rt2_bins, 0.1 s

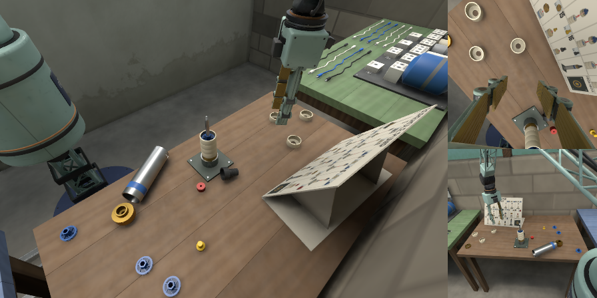R 617 -613 184, -2 2 -100, -67 -74 0, 69. Camera 136 -888 584, 44 50 -74, 75 -67 0

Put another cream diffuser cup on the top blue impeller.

0 139 122 115 128 128 123 155
